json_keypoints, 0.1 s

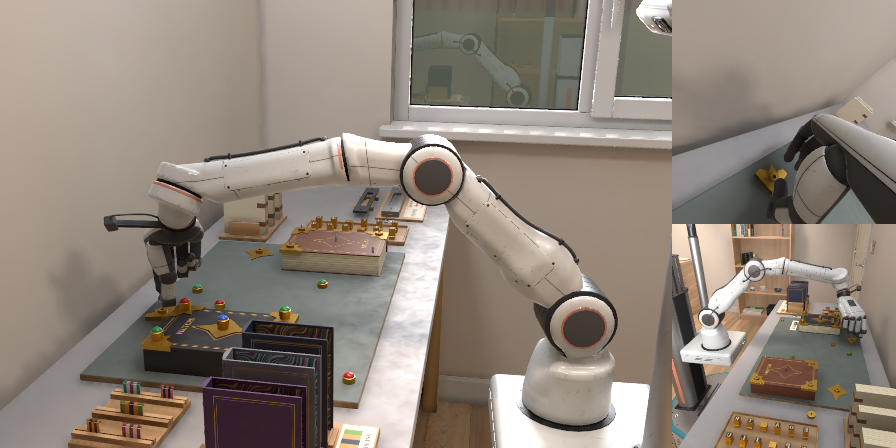R 808 -44 846, 2 -4 -100, 45 -89 4, 18, tips 25 38 154, 24 94 157, 9 61 105, -14 57 94, -30 55 84. Base. Camera 297 1259 1423, 13 -95 -30, -99 -14 1
{"arm": {"points": [805.4, -39.2, 965.9, 799.3, -26.9, 845.2, 816.6, -60.9, 846.9], "thumb": [24.5, 38.3, 154.3], "index": [24.2, 94.1, 156.6], "middle": [9.1, 61.4, 104.9], "ring": [-13.8, 57.2, 93.6], "little": [-30.1, 55.4, 84.5]}, "base": [0.0, 0.0, 0.000]}

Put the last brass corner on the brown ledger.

{"arm": {"points": [805.3, -40.1, 961.4, 800.1, -26.7, 840.7, 817.4, -60.6, 842.3], "thumb": [24.5, 38.9, 154.6], "index": [24.2, 94.0, 156.4], "middle": [9.1, 61.4, 105.0], "ring": [-13.9, 57.1, 92.9], "little": [-30.6, 56.1, 84.0]}, "base": [0.0, -0.3, 0.000]}
